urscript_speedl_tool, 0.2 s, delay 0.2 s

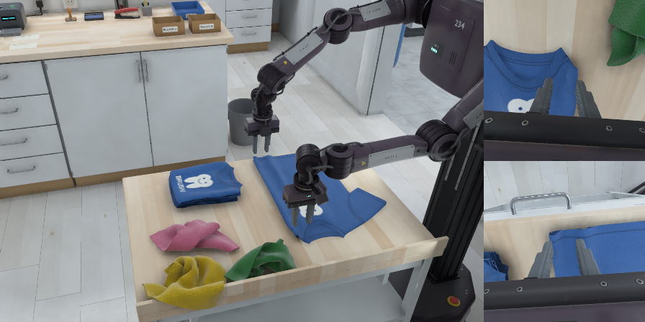R 79 857 1329, -1 100 0, 96 1 27, 32. L 183 858 958, 0 100 0, -96 0 -27, 32. Base. Camera 1713, 1 56 83, 100 -2 0

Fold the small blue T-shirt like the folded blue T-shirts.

speedl(in_tool([0.002, 0.056, -0.019, 0.00, 0.00, 0.00]), a=5) # right
rq_move(139) # right
speedl(in_tool([-0.006, -0.044, -0.021, 0.00, 0.00, 0.00]), a=5) # left
rq_move(140) # left
set_base([0.000, 0.000, 0.00])
